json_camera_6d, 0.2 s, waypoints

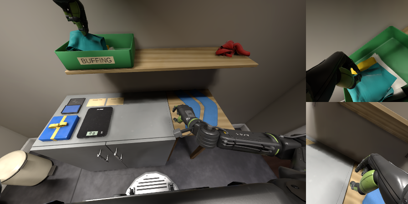R 120 71 566, -26 25 93, -7 -97 24, 17, tips 15 24 124, 15 69 125, 6 43 74, -10 40 66, -21 39 60. L -284 -291 426, 0 71 70, 10 70 -71, 0, tips 15 -40 122, 17 -55 123, 7 -45 63, -10 -43 56, -22 -42 51. Base. Camera 1379, 0 -67 -75
{"right": {"position": [0.120, 0.071, 0.566], "rotation": [-0.963, 0.005, -0.270, -0.073, -0.967, 0.243], "gripper": 0.017, "thumb": [0.015, 0.024, 0.124], "index": [0.015, 0.069, 0.125], "middle": [0.006, 0.043, 0.074], "ring": [-0.010, 0.040, 0.066], "little": [-0.021, 0.039, 0.060]}, "left": {"position": [-0.284, -0.291, 0.426], "rotation": [0.995, -0.067, 0.068, 0.095, 0.699, -0.709], "gripper": 0.000, "thumb": [0.015, -0.040, 0.122], "index": [0.017, -0.055, 0.123], "middle": [0.007, -0.045, 0.063], "ring": [-0.010, -0.043, 0.056], "little": [-0.022, -0.042, 0.051]}, "base": [0.000, 0.000, 0.000]}

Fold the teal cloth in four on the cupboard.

{"right": {"position": [0.120, 0.071, 0.566], "rotation": [-0.963, 0.005, -0.270, -0.073, -0.967, 0.242], "gripper": 0.017, "thumb": [0.015, 0.024, 0.124], "index": [0.015, 0.069, 0.125], "middle": [0.006, 0.043, 0.074], "ring": [-0.010, 0.040, 0.066], "little": [-0.021, 0.039, 0.060]}, "left": {"position": [-0.285, -0.296, 0.445], "rotation": [0.995, -0.067, 0.068, 0.095, 0.692, -0.716], "gripper": 0.000, "thumb": [0.016, -0.045, 0.121], "index": [0.017, -0.051, 0.122], "middle": [0.007, -0.045, 0.063], "ring": [-0.011, -0.043, 0.056], "little": [-0.022, -0.041, 0.052]}, "base": [0.000, 0.000, 0.000]}
